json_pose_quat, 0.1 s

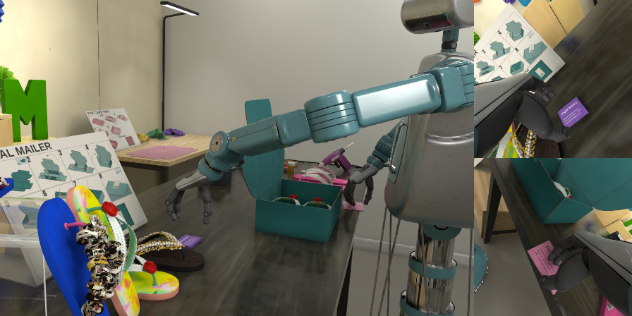R 231 -254 919, -4 -3 -100, 87 50 -5, 34, tips 15 22 124, 21 71 125, 4 72 125. L 617 322 977, -1 -1 -100, -100 2 1, 70, tips 15 -4 124, 21 -90 126, 4 -89 125. Base. Camera 156 1267 1337, 33 -92 -19, -94 -35 4
{"right": {"position": [0.231, -0.254, 0.919], "rotation": [0.011, -0.501, -0.865, 0.022], "gripper": 0.034, "thumb": [0.015, 0.022, 0.124], "index": [0.021, 0.071, 0.125], "middle": [0.004, 0.072, 0.125]}, "left": {"position": [0.617, 0.322, 0.977], "rotation": [0.006, 0.701, -0.713, -0.001], "gripper": 0.070, "thumb": [0.015, -0.004, 0.124], "index": [0.021, -0.090, 0.126], "middle": [0.004, -0.089, 0.125]}, "base": [0.000, 0.000, 0.000]}

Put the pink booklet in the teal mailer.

{"right": {"position": [0.213, -0.252, 0.916], "rotation": [0.017, -0.499, -0.866, 0.029], "gripper": 0.035}, "left": {"position": [0.626, 0.316, 0.972], "rotation": [0.003, 0.701, -0.713, -0.001]}}
